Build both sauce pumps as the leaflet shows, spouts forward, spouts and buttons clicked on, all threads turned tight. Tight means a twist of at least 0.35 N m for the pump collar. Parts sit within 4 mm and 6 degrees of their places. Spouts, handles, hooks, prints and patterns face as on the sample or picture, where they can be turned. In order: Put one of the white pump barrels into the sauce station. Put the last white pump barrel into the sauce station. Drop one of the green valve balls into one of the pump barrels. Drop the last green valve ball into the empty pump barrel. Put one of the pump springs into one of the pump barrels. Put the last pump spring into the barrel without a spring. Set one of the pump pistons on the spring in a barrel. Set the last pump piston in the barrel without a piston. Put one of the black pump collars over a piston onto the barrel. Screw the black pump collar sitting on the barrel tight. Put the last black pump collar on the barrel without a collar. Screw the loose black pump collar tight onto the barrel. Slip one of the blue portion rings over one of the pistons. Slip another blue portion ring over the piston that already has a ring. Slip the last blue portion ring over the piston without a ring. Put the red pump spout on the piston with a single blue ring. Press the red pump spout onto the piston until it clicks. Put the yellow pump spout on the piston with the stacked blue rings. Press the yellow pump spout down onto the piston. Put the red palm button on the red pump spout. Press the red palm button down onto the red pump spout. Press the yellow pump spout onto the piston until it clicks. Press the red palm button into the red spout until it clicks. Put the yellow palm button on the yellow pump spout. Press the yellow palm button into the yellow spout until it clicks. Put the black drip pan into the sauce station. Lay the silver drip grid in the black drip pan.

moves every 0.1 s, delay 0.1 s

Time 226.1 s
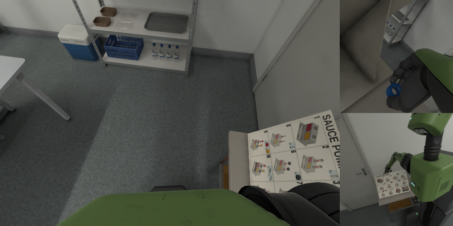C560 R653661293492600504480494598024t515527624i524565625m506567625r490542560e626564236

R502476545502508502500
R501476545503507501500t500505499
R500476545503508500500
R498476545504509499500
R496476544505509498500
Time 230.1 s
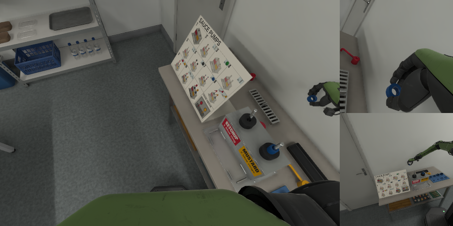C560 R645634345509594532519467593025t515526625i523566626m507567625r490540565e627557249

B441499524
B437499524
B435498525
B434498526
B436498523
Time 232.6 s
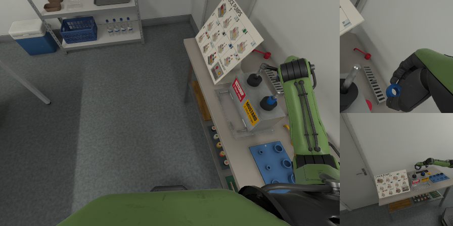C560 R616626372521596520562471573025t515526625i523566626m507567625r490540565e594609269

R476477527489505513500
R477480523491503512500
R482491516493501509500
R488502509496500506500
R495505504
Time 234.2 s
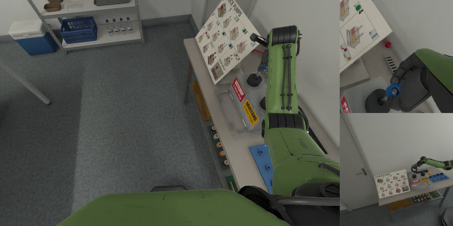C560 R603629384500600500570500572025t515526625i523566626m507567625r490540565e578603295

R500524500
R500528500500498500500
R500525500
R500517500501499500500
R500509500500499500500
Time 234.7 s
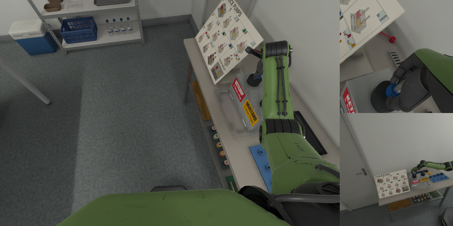C560 R603642384500600500568500574025t515526625i523566626m507567625r490540565e576606293

hold
hold
hold
Rt500501500i500500499
Rt500499500i500501500m500501500
Rt500497500i500503500m500503500
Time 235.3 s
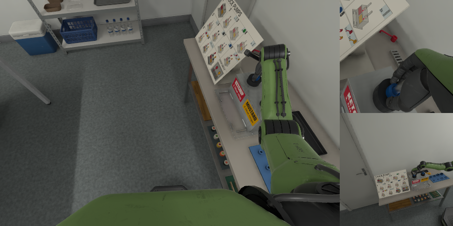C560 R603644384500600500567500574026t515526625i524566625m507567625r490540565e576606293

Rt500496500i500504500m500504500
Rt500495500i500505500m500505500
Rt500492500i500507500m500505500
Rt500492500r500500501
Rt500494499
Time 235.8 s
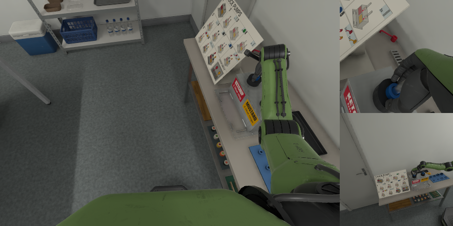C560 R603644384500600500567500574040t515518625i524574625m507574625r490540565e576606293

Rt500499500
Rt500502500m500501500
hold
R500498500m499502500
R501491499501501499500
R505485496m500501500
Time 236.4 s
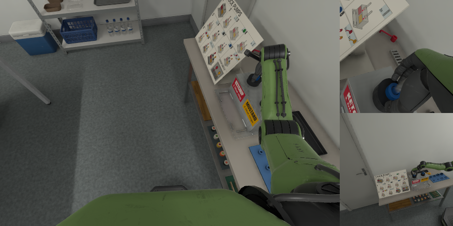C560 R603643384500600500567500574042t515518625i524575625m506575625r490540566e576606293

R517491487503502496500m500499500
R529499477505503493500
R535506470505502491500m500499500
R536509467505501490500
R534510465506499489500
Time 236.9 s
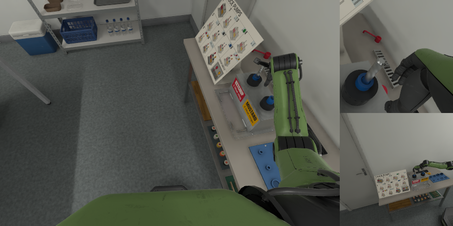C560 R618642372514599508569484571041t515518625i524575625m506575625r490540566e588610277

R532510464506497489500
R530511462505496490500
R528512460505494492500
R526514459504492494500
R524516458502491496500
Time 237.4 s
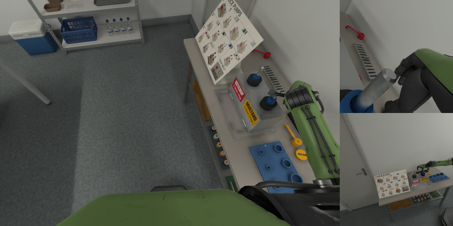C560 R635648351529594520558466574041t515518625i524575625m506575625r490540566e606604249

R523519458500491499500
R522520460499491502500
R522520460497492504500
R523519459496492506500
R524517458494492507500
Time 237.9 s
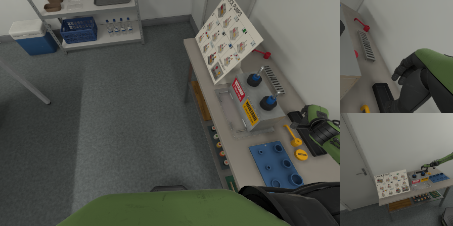C560 R648658329522595522546470584041t515518625i524575625m506575625r490540566e620583234

R524515459493492508500
R522512461493493509500
R519508464493493508500
R514504472494494506500
R509502481496496504500
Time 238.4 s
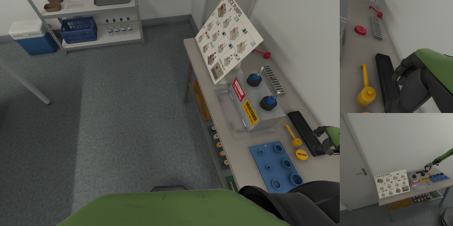C560 R658664310506599513537486592041t515518625i524575625m506575625r490540566e624571234

R504501490498498502500
R501500497499499501500
hold
hold
R499500500
B506500498
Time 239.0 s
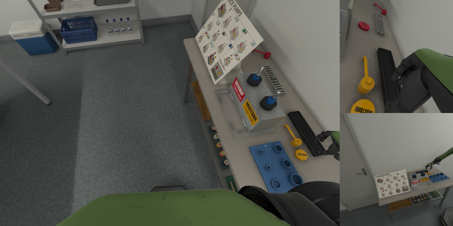C560 R659665306503599510535489593041t515518625i524575625m506575625r490540566e625568234

B516500494
B528500490
B539500487
B549499484
B556499480
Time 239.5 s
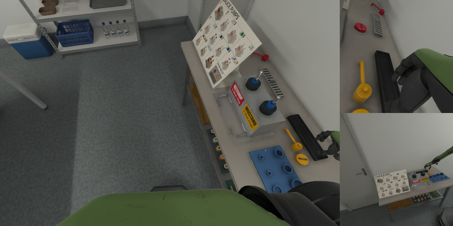C560 R659665307503599511535489593041t515518625i524575625m506575625r490540566e625568235

B561499479
R501500500 B564499479
B565499478
B563499478
B560499479
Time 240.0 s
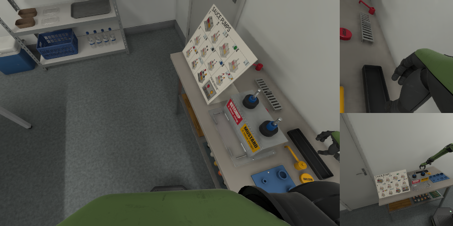C560 R660665306503599510535489593041t515518625i524575625m506575625r490540566e625568236

B555499481
R499500499 B548499484
B539499487
B528499491
R500499498 B516500496
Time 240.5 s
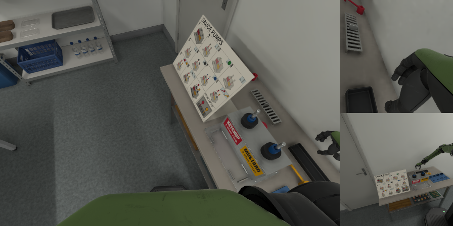C560 R659665306503599510535490593041t515518625i524575625m506575625r490540566e625568233

B507500501
B508500507
R500499499 B517500516
B530500526
R499501506 B541501536
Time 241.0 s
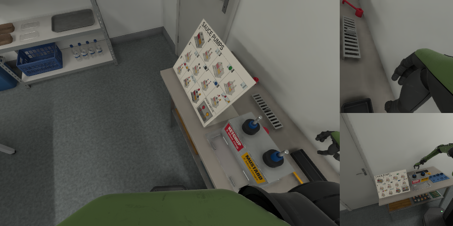C560 R659664307503599511535489593041t515518625i524575625m506575625r490540566e624568240

B550502544
R498500503 B556502549
B561503551
R499499500 B564503555
B565503555
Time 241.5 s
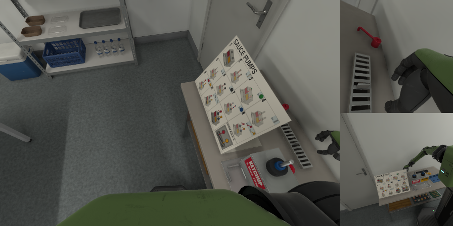C560 R659665307503599511535489593041t515518625i524575625m506575625r490540566e624568241

B563503553
B559503551
B554503546
B547502539
B538501530
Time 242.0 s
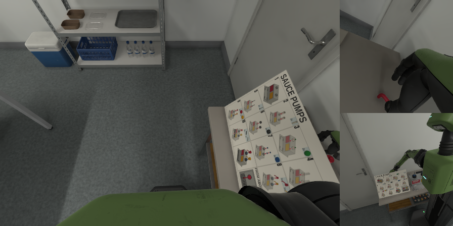C560 R659665306503599510535490593041t515518625i524575625m506575625r490540566e625568238

R500500498 B527501522
B515501513
R501499496
hold
hold
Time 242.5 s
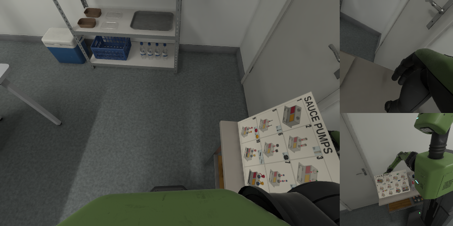C560 R659665306503599510535490593041t515518625i524575625m506575625r490540566e625568233

hold
hold
hold
hold
hold
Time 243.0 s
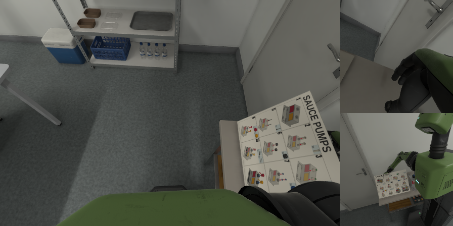C560 R659665306503599510535489593041t515518625i524575625m506575625r490540566e625568234

R504501495498502498500 B500500500
R508504491496505496500
R512505485495508494500
R515506479493511492500
R517506474493512491500
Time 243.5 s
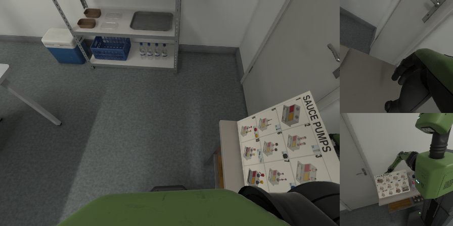C560 R664666301510599503543492590041t515518625i524575625m506575625r490540566e625566234

R517506471493513490500
R515506468494514490500
R514506466495515491500
R516503463495515491500
R518499461496515492500
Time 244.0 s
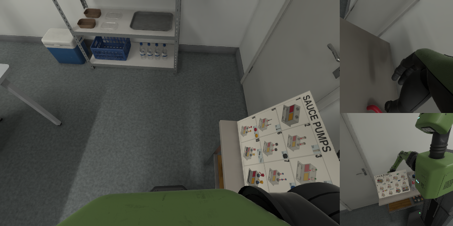C560 R673670283526596487564493576041t515518625i524575625m506575625r490540566e625566231

R520498462497514492500
R520499465498512493500
R513505476
R505511488499501500500
R501509496
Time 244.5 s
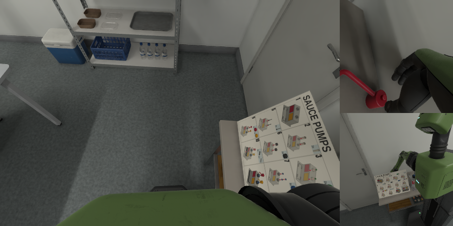C560 R683671266532592478577488563041t515518625i524575625m506575625r490540566e623570226

hold
R499500501
hold
hold
hold
